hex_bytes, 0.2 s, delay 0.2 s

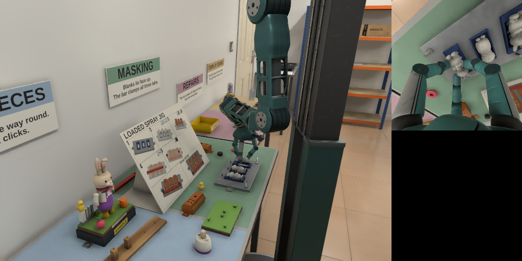R 208 552 1121, 0 100 0, -99 0 -11, 27, tips 0 -21 152, 20 12 152, -18 11 151. Base. Camera 601, 0 36 93, 100 0 0

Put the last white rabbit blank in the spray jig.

80180682D800800800EA6800800800800800800800800800800800800
